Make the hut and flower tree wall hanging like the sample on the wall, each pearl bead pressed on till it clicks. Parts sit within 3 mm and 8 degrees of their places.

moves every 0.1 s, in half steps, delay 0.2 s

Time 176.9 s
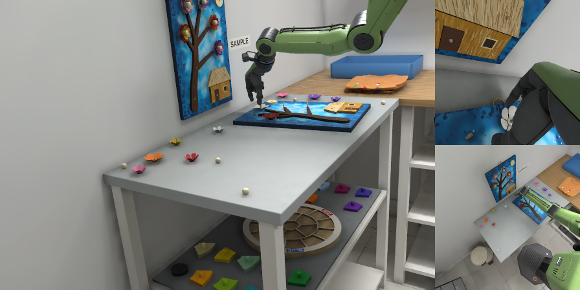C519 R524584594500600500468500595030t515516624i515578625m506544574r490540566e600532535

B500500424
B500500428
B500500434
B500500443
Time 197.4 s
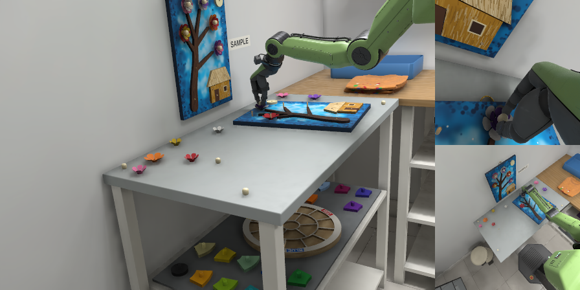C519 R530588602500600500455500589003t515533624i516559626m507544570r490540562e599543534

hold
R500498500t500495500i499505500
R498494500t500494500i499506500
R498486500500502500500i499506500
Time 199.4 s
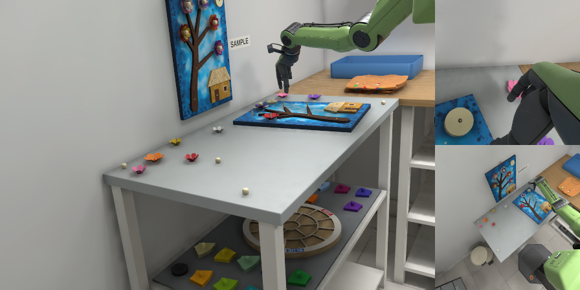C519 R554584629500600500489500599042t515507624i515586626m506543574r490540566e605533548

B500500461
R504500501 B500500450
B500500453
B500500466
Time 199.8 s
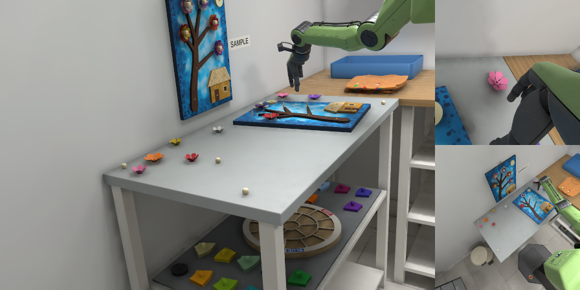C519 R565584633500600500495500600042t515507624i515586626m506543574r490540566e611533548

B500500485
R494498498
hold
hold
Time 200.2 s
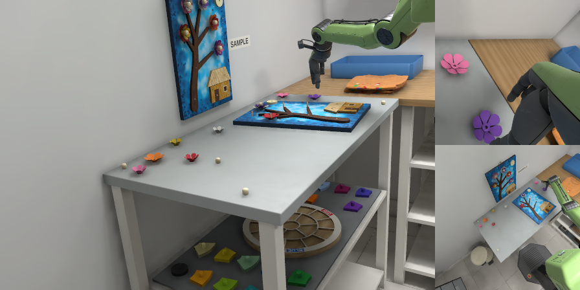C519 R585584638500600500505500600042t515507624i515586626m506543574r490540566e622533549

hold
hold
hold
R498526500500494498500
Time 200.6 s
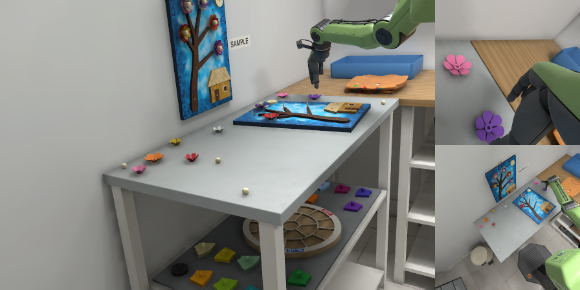C519 R585584638500600500505500600042t515507624i515586626m506543574r490540566e622533549

R498550500500490498500
R498552498500492500500
R498536500500496500500
R498522500500496500500
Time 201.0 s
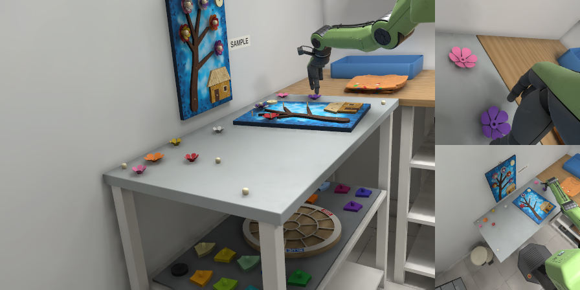C519 R584590637501600500501500600042t515507624i515586626m506543574r490540566e621533549

R498514500
hold
hold
hold
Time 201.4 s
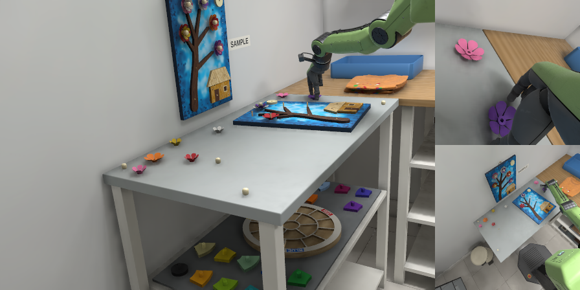C519 R584595637501600500498500600042t515507624i515586626m506543574r490540566e619532549

Rt500505500i500496500
hold
Rt500505500i500496500
Rt500504500i500495500
hold
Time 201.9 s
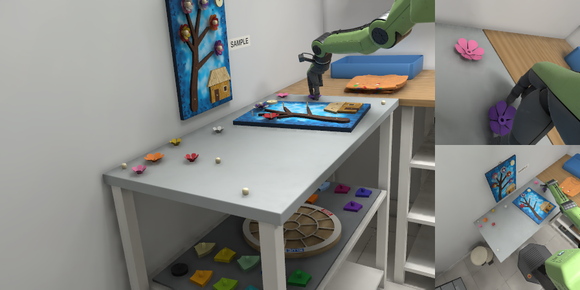C519 R584595638500600500498500600036t515512624i515582626m506543574r490540566e619532549

Rt500503500i500495500
Rt500503500i500495500
Rt500503500i500495500
Rt500504500i500494500
Rt501500500i500499500
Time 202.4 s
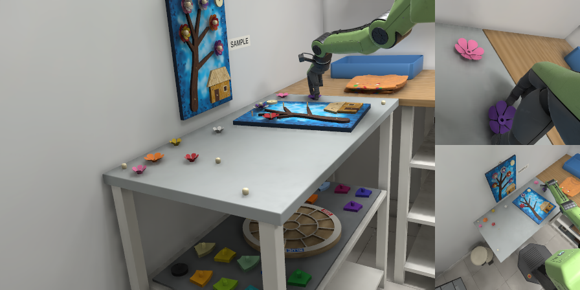C519 R584595638500600500498500600029t515515624i515577626m506543574r490540566e619532549

Rt501502500i500498500m500500499r500500499
Ri500498499m500500498
Rt500503499i500497499r500501498
Rm500500498
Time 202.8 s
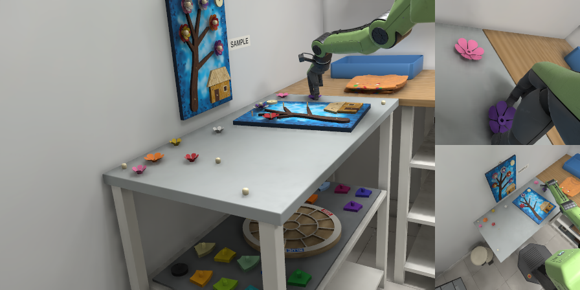C519 R584595638500600500498500600028t515516625i515575626m506543574r490540566e619532549

hold
hold
hold
hold
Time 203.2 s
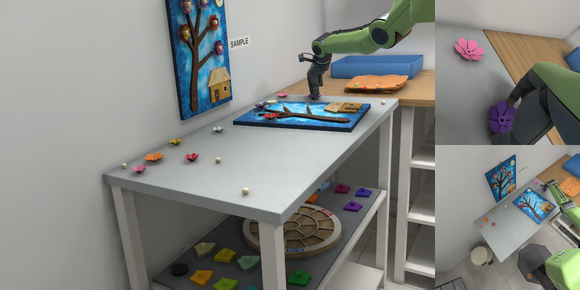C519 R584595638500600500498500600027t515516624i515574625m506544571r490541564e619532549

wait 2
R498490500500502500500
R500478498500504500500
R512460486500512500500
R527450473498520500500
R539460453498524500500
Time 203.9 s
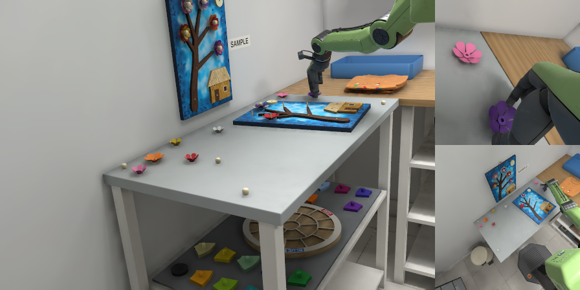C519 R584592637500600500501500600027t515516624i515574625m506543571r490541564e620533549

R545476439498526500500
R546490427498526500500
R542494425500522500500
R540498421500520500500
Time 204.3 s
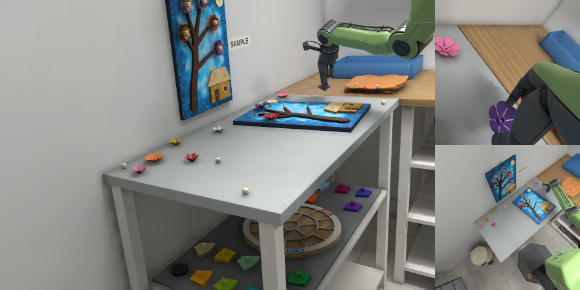C519 R593584627500600500518500598027t515516624i515574625m506543571r490541564e631540544

R538498421500520500500
R536496421498518498500
R532496427498514498500
R519498452500510500500
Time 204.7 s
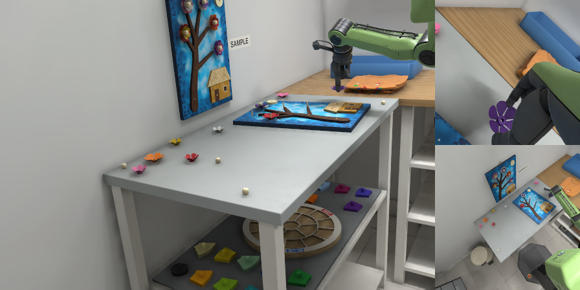C519 R601583610500600500533500594027t515516624i515574625m506543571r490541564e646546536

hold
hold
hold
hold
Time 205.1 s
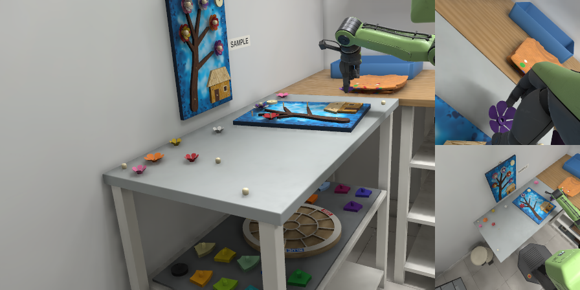C519 R605583602500600501538499592027t515516624i515574625m506543571r490541564e653548532

B500500501
B500500511
B500500528
B500500545
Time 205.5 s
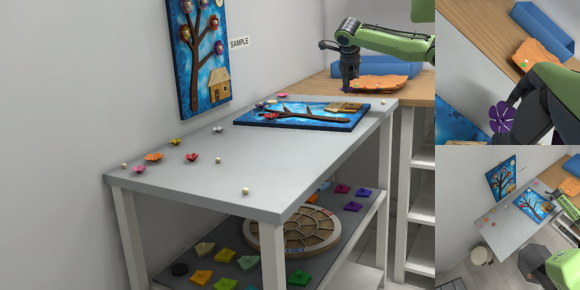C519 R604583602500600500538500592027t515516624i515574625m506543571r490541564e652548532

R496500500 B500500553
B500500549
B500500535
B500500516
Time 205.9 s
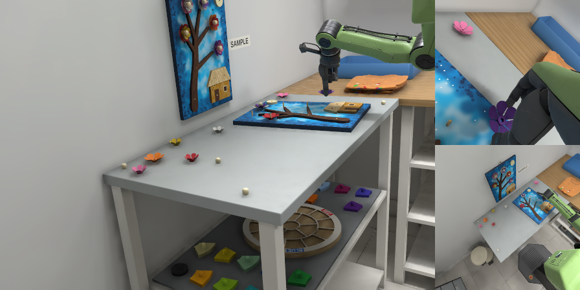C519 R583583598500600500526500597027t515516624i515574625m506543571r490541564e641548535

R504500501
hold
hold
hold
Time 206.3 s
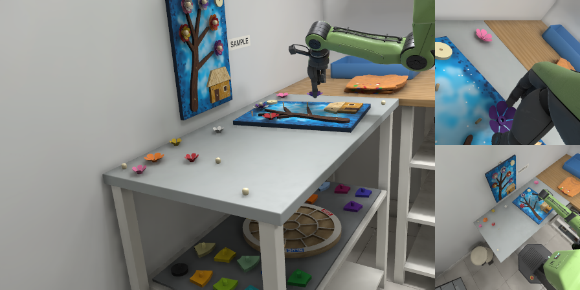C519 R576583596500600500521500598027t515516624i515574625m506543571r490541564e635548536

hold
R486502499500490500500
R471504500498480498500
R465506499498474498500
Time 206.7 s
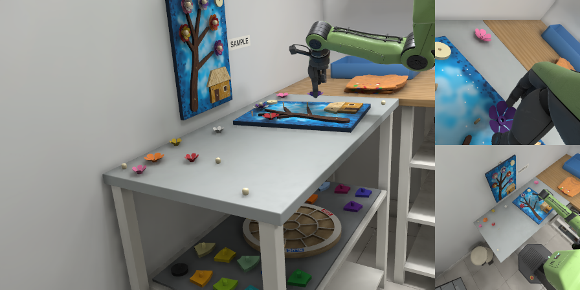C519 R576583597500600500521500598027t515516624i515574625m506543571r490541564e635548536

R465510499498476498500
R478512498500484500500
R492508498500494500500
R500506500
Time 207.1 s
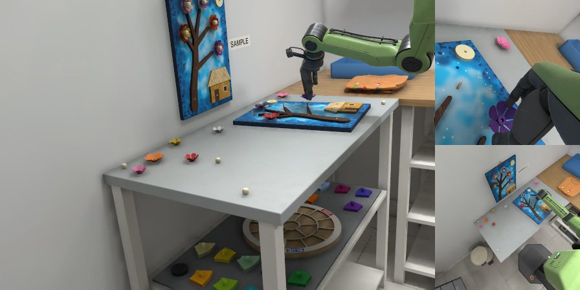C519 R569585597502600499504501600027t515516624i515574625m506543571r490541564e632549535

R500502500
hold
hold
R500500500
R500508500e500510500
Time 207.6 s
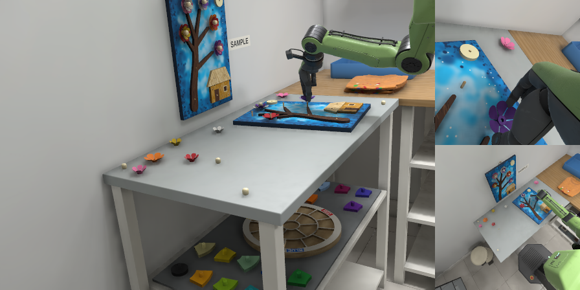C519 R569586596502600499503501600027t515516624i515574625m506543571r490541564e631550535

R500520500e500520500
R500526500e500526500
R498518500e500518500
hold
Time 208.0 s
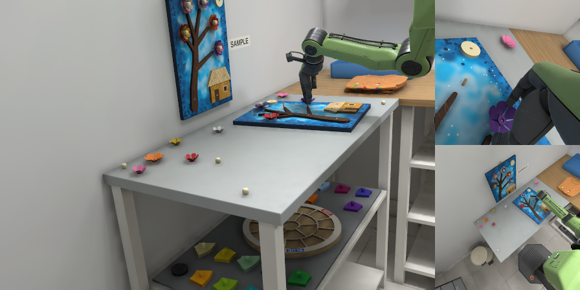C519 R569589596502600499503501600027t515516624i515574625m506543571r490541564e631552535

hold
hold
R500500500
Rt499502500
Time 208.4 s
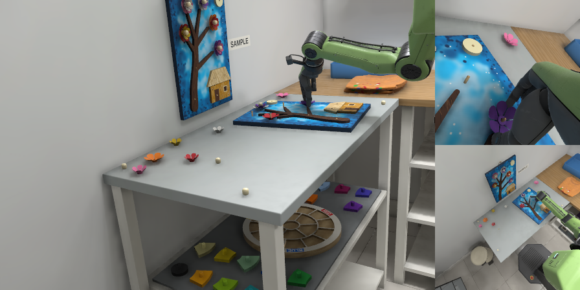C519 R569590596502600499503501600027t515516624i515574625m506543571r490541564e631554535

Rt499501500i500499500
Rt501500500i500501500
Rt501499500i500502500
Rt501497500i500503500
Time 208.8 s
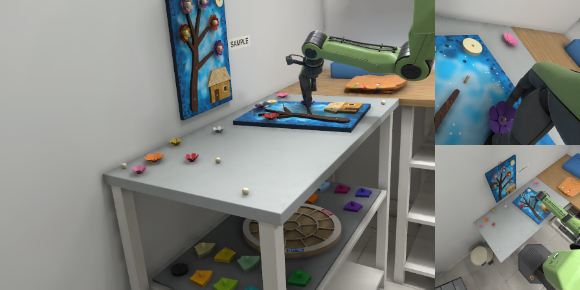C519 R569590596502600499503501600027t514516624i515574625m506543571r490541564e631554535

Rt500496500i500504500
Rt500491500i500510500m500500501r500500501
Rt500494500m500500502
Rr500499502
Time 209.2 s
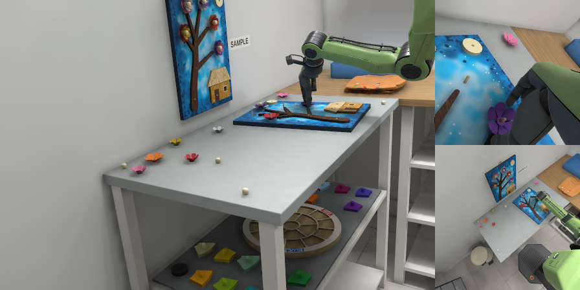C519 R569590596502600499503501600033t515513624i515578625m506543571r490541564e631554535

Rm500500502
hold
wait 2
R500490500500502500500
R500474500500506500500
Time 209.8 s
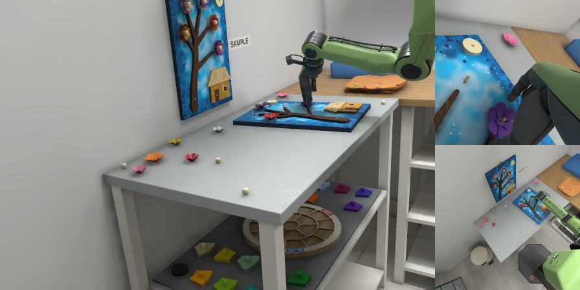C519 R569590596502600499503501600042t515508624i515586625m506543574r490540566e631554535

R507464506500514500500
R517464516500524500500t500502500i500499500
R525474526498530500500t500506500i500494500
R532488531498534500500
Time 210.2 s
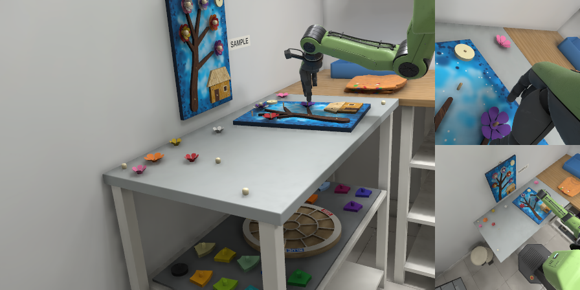C519 R570585597502600499510501599042t515508624i515586625m506543574r490540566e630553536

R537498530500534500500t500505500i500495500
R539500530502534500500t500500501i500499500
R541502531502534500500t500501500i500498500m500500499r500500499
R541502531502534500500t500502500m500500501r500501500
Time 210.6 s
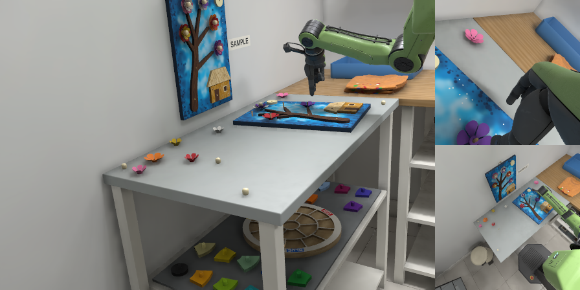C519 R577583604501600498534502594033t515513624i515580625m506543574r490540566e629549541

R541500529502534500500t500502500i500498500m500500499
R542498527502532500500t500502500i500498500m500500499r500500499
R533498519502524498500t500502500i500498500m500500499r500499500
R516498509t500501500i500501500m500500501r500500501
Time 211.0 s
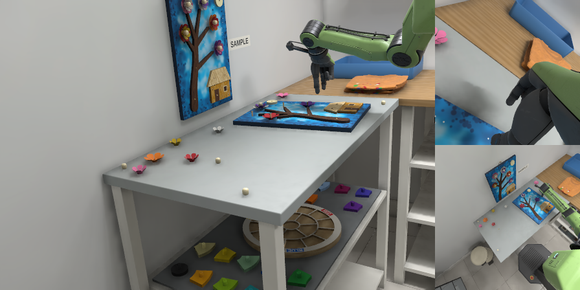C519 R585583610500600499556501583031t515515624i515578625m506543574r490541566e629546544

Ri500501500r500500501
R500500500500500500500
hold
hold
R500500498 B500500503
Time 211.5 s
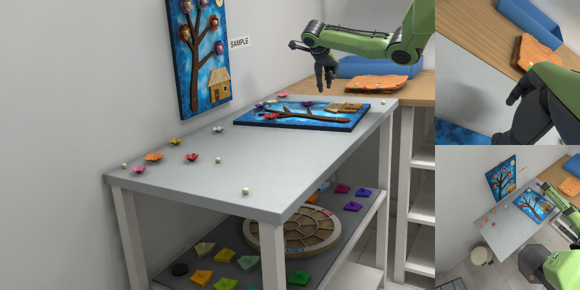C519 R588583612500600500563500578030t515516624i515578625m506543574r490540566e630545545

B500500509
B500500519
B500500529
R498498500 B500500538
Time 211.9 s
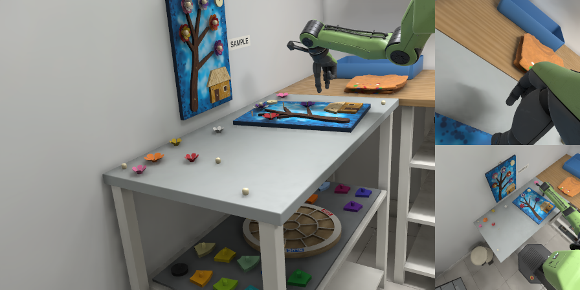C519 R586583611500600500561500579030t515516624i515578625m506543574r490540566e629545545

B500500546
R498500499 B500500553
B500500560
B500500566
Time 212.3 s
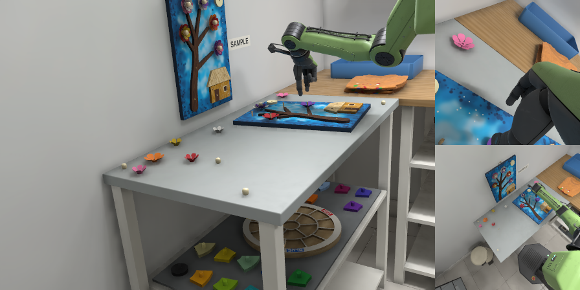C519 R565583606500600500551500586030t515516624i515578625m506543574r490540566e617545546

R499498497 B500500572
B500500576
B500500580
B500500582
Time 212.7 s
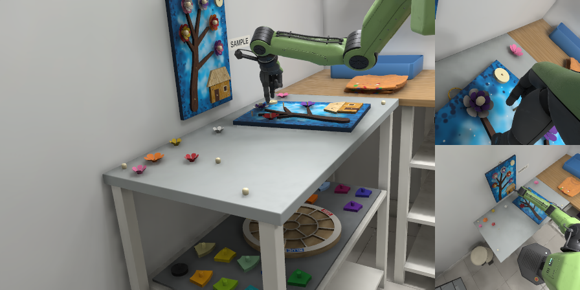C519 R537583594500600500536500593030t515516624i515578625m506543574r490540566e597545543

R498500499 B500500583
B500500584
B500500583
B500500580
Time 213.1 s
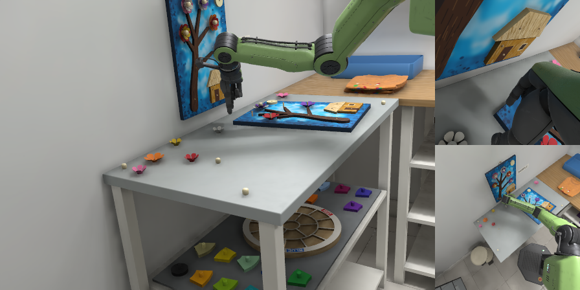C519 R499583565500600500509500600030t515516624i515578625m506543574r490540566e573545534

B500500577
B500500573
B500500568
R500500500 B500500562
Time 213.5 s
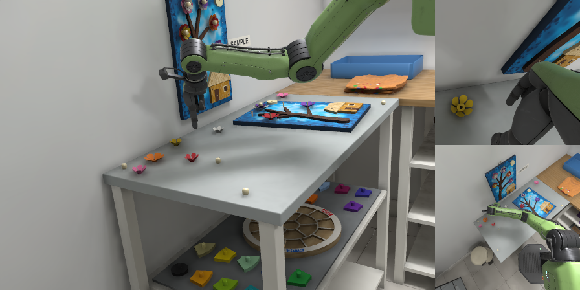C519 R473583533500600500486500599030t515516624i515578625m506543574r490540566e552545520

B500500555
B500500547
R501500502 B500500539
B500500530
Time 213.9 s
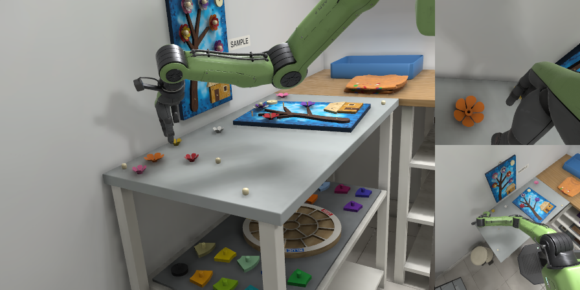C519 R458583505500600500469500595030t515516624i515578625m506543574r490540566e538545505

B500500521
B500500511
R501500502
hold
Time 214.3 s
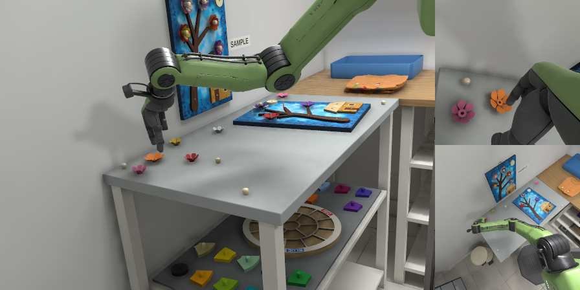C519 R453583492500600500461500592030t515516624i515578625m506543574r490540566e532545497

hold
hold
hold
R463512509500486500500
R432524518500472500500
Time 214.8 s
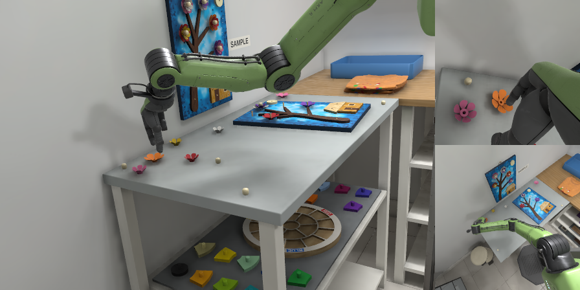C519 R453583492500600500461500592030t515516624i515578625m506543574r490540566e532545497

R446520516500478500500
R479508506
hold
hold
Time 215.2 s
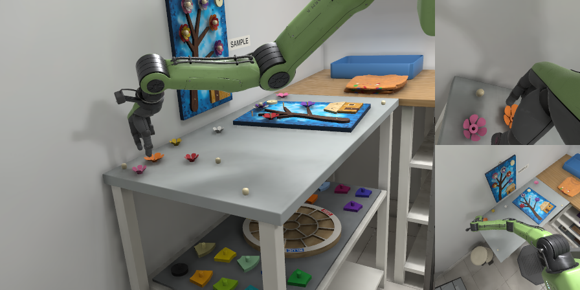C519 R445586494501600500450500587030t515516624i515578625m506543574r490540566e528543494

hold
hold
R495504483498492501500
R491510469498482501500
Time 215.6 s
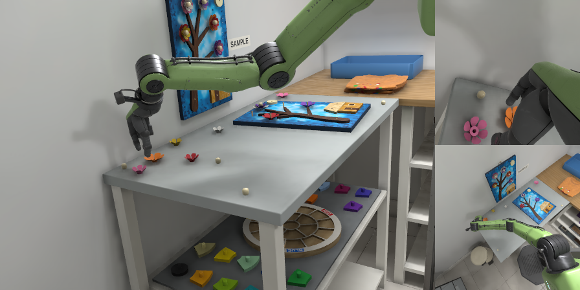C519 R444586494500600500449500586030t515516624i515578625m506543574r490540566e528543495

R489518464498478501500
R491526469498478501500
R494530481498484501500
R498530494498492501500
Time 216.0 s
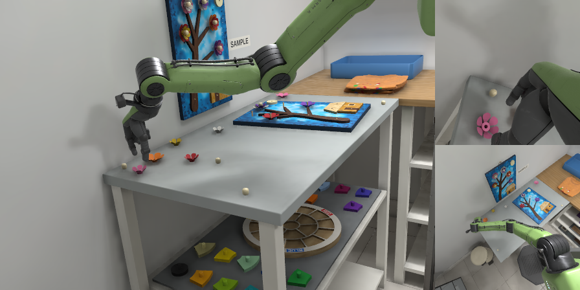C519 R442588489500600499440501580030t515516624i515578625m506543574r490540566e529544493

R500522500
R502516499498498501500
R501508498500498500500
hold
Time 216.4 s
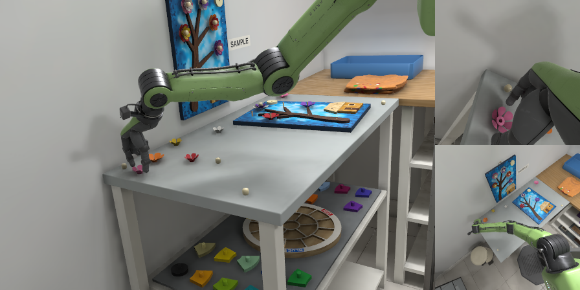C519 R442594487500600498434502575030t515516624i515578625m506543574r490540566e530546491

R500500500
Rt500504500i500496500
R500500500t500505500i500495500
hold
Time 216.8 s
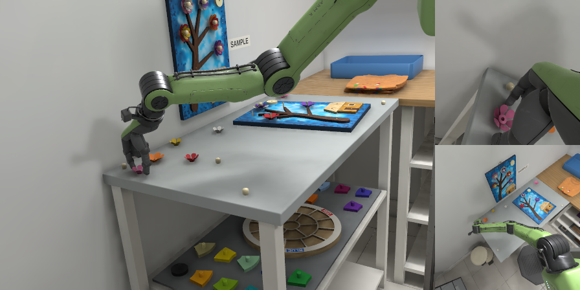C519 R442595487500600498434502575029t515516624i515578625m506543574r490540566e530546491

Rt500504500i500495500
Rt500504500i500495500
Rt500504500
Rt500504500i500495500
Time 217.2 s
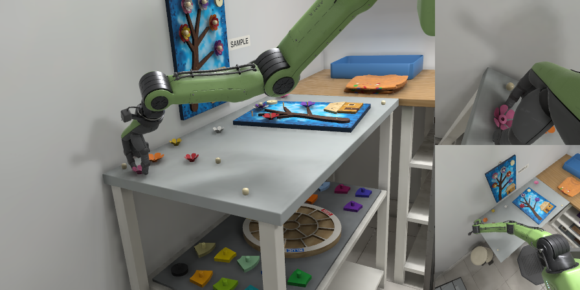C519 R442595487500600498434502575022t515521624i515573625m506543574r490540566e530546491

Rt500504500i500495500
Rt500501500i500498500m500500499r500500499
Rm500500498
Rt500501499i500499499r500500498
Rt500504499i500497499m500500498
hold
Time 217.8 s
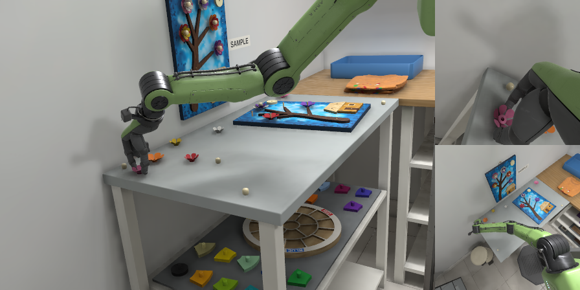C519 R442595487500600498434502575018t515523625i515569626m506543573r490540565e530546491

hold
R500490500500502500500i500497500
R504476499500506500500
R517456495500516500500
R536446489500524500500
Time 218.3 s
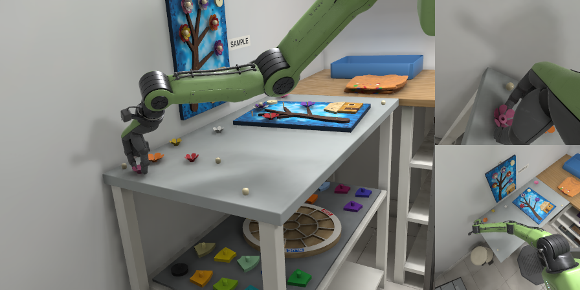C519 R442595487500600498434502575016t515524624i515569625m506543571r490540564e530546491

R559456486500526500500
R577474485500526500500
R585484485499526498500
R581488486499522498500
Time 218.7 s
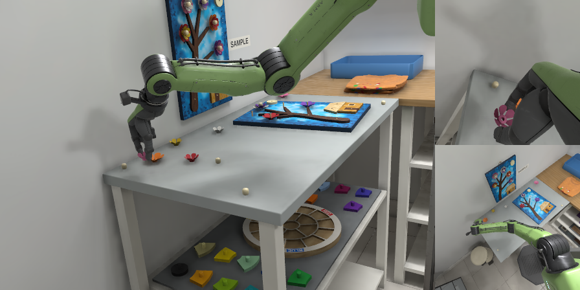C519 R447586485499600497444502583016t515525624i515568626m506543571r490540564e532546494

R550494491499514498500
R520498496
hold
hold
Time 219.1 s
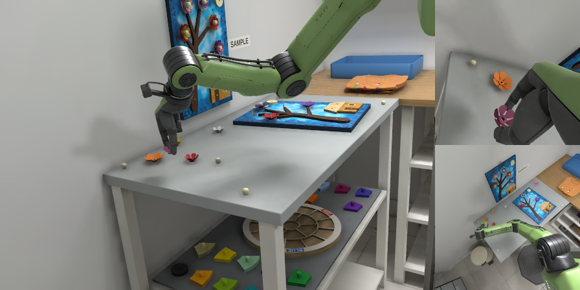C519 R464582483499600498459501591016t515525624i515568626m506543571r490540564e538549498

hold
R500500500500500500500
B500500498
B500500492
B500500481
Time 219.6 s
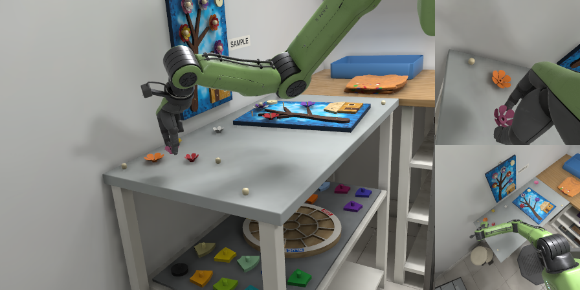C519 R464583482499600498460502591016t515525624i515568626m506543571r490540564e538549497

B500500470
R501500502 B500500460
R501500502 B500500452
R501500502 B500500444
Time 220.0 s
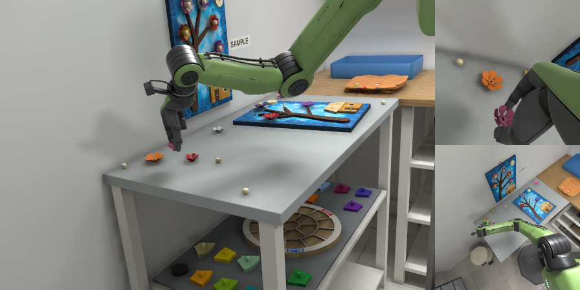C519 R466583490499600498464502593015t515525624i515568626m506543571r490540564e541549501

B500500437
B500500431
B500500426
R503500501 B500500422
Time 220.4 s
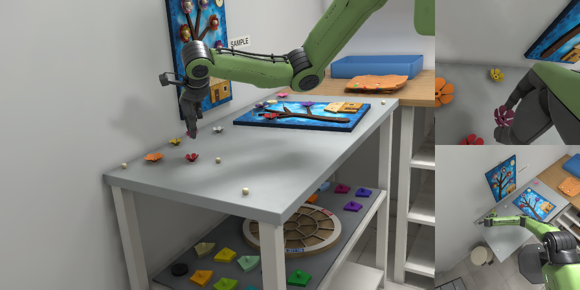C519 R477583515499600498480501598015t515525624i515568626m506543571r490540564e552549514

B500500419
B500500417
R500498500500500500500 B500500417
B500500418
